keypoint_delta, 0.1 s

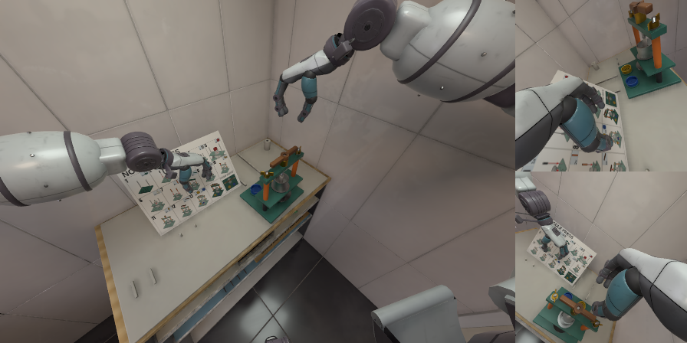R 105 252 495, -3 100 0, -76 -2 65, 42, tips 21 27 153, 34 89 155, 9 90 155. L -234 518 449, 0 100 -1, -51 0 -86, 65, tips 22 -15 153, 34 -100 155, 9 -100 154. Base. Head -15 46. Camera 1539, 0 72 70, 100 0 0

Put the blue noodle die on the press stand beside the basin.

R500500501504500496498500502t499500500i500500500m500501500 L476490491497500495498500505t500500500i500500500m500500500 B500500500
